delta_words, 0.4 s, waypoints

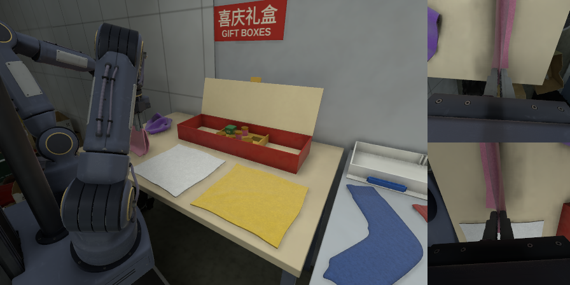R -313 318 814, 0 100 0, 58 0 81, 4. L -478 317 927, 0 100 -1, -58 0 -81, 4. Base. Camera 433, -1 44 90, 100 3 0

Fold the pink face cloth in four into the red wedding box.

R right 16 down 25 away 22 tipaway 0 close 2 L right 15 down 25 away 21 tipaway 0 close 3 B500500500
